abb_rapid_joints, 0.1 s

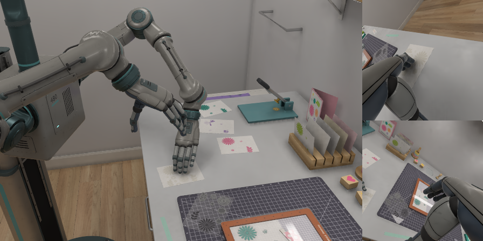R joints 155 59 57 113 81 85 -168, 493 -181 1071, 0 0 -100, 98 22 0, 93, tips 15 -10 122, 21 103 119, 4 105 123, -13 105 119, -28 102 98. L joints 126 34 36 101 -15 -48 -58, 490 87 782, -1 11 -99, 4 99 11, 93, tips 15 37 105, 22 -130 99, 4 -132 103, -12 -132 100, -32 -124 76. Torso joints 679. Camera 700 -842 1508, -19 83 -52, 98 21 -2
T_ROB_R: MoveAbsJ [154.6,59.2,56.6,112.6,80.9,84.7,-168.2], vmax, fine, tool0;
T_ROB_R: g_MoveTo 93.1;
T_ROB_R: Set_thumb [14.9,-9.7,122.0];
T_ROB_R: Set_index [21.3,103.4,119.1];
T_ROB_R: Set_middle [3.9,105.1,122.9];
T_ROB_R: Set_ring [-12.5,105.4,119.5];
T_ROB_R: Set_little [-28.4,101.5,98.4];
T_ROB_L: MoveAbsJ [125.6,33.8,36.3,101.0,-14.7,-47.8,-58.4], vmax, fine, tool0;
T_ROB_L: g_MoveTo 93.1;
T_ROB_L: Set_thumb [14.8,37.2,104.9];
T_ROB_L: Set_index [21.6,-130.4,99.1];
T_ROB_L: Set_middle [4.3,-131.9,102.7];
T_ROB_L: Set_ring [-12.2,-132.3,99.6];
T_ROB_L: Set_little [-32.0,-124.2,76.3];
Set_torso [678.5];

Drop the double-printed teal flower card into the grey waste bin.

T_ROB_R: MoveAbsJ [154.5,59.2,56.6,112.5,81.0,84.7,-168.3], vmax, fine, tool0;
T_ROB_L: MoveAbsJ [123.7,33.1,37.1,96.3,-13.2,-50.9,-59.3], vmax, fine, tool0;
T_ROB_L: g_MoveTo 93.0;
T_ROB_L: Set_thumb [14.9,37.1,104.9];
T_ROB_L: Set_index [21.5,-130.8,98.4];
T_ROB_L: Set_middle [4.2,-131.2,104.0];
T_ROB_L: Set_ring [-12.2,-132.4,99.5];
T_ROB_L: Set_little [-31.9,-124.4,76.3];
